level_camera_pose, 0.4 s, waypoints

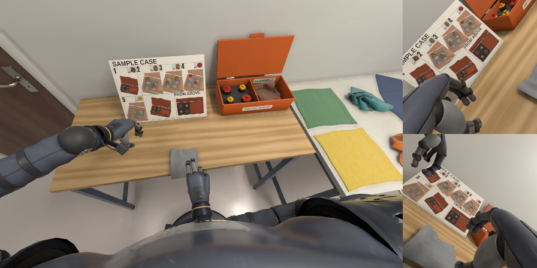R -37 595 199, -11 68 73, -10 -74 67, 60, tips 15 9 124, 24 84 125, 6 85 126, -10 40 66, -22 39 59. L -254 524 303, 3 100 8, -30 9 -95, 30, tips 15 -24 124, 24 -69 125, 6 -69 125, -10 -41 66, -21 -40 59. Base. Head -8 58. Camera 1526, 0 85 53, 100 0 0
R491649300489568573490426567060t500500500i500500500m500500500r500500500l500500500 L436631326503600508470509405030t500500500i500500500m500500500r500500500l500500500 B500500500 E500500

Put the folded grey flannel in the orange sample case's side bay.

R485663297493557582495418557060r500501500l500500499 L437631326t500501500
